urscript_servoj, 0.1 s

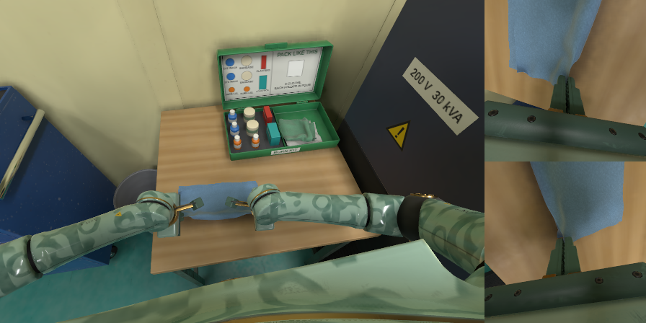R joints 30 29 -76 103 45 -96 19, 342 -116 30, 29 -4 -96, 95 -11 29, 2. L joints 39 34 -83 101 49 -80 1, 373 128 31, 28 -6 -96, -95 11 -28, 2. Torso joints 442. Base. Head -11 56. Camera 104 -14 687, 55 -11 -83, -20 -98 0
servoj([0.5174, 0.5085, -1.3261, 1.8020, 0.7864, -1.6709, 0.3350]) # right
rq_move(251) # right
servoj([0.6863, 0.5934, -1.4542, 1.7565, 0.8515, -1.3889, 0.0169]) # left
rq_move(250) # left
set_torso([0.442])
set_base([0.000, 0.000, 0.0000])
set_head([-0.1993, 0.9804])

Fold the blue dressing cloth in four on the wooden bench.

servoj([0.5174, 0.5038, -1.3307, 1.7758, 0.7710, -1.6399, 0.3220]) # right
rq_move(245) # right
servoj([0.6804, 0.5860, -1.4567, 1.7350, 0.8290, -1.3651, 0.0092]) # left
rq_move(247) # left
set_base([0.000, 0.000, 0.0005])
set_head([-0.1977, 0.9802])
